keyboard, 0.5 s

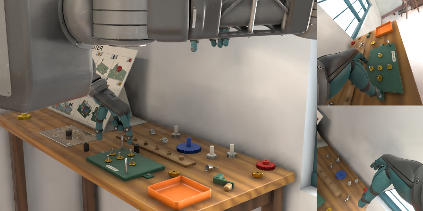R 117 144 1198, 0 100 0, 56 0 83, 96, tips 15 -12 123, 21 106 124, 4 106 125, -13 107 122. L -127 418 1280, -1 100 0, -92 -1 40, 55, tips 15 2 124, 15 -95 125, 7 -43 74, -10 -40 66. Base. Camera 1278, 0 24 97, 100 1 0

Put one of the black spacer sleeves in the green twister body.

L> d15 r18 w14 e9 x32 thumb 0 -18 0 index 0 21 0
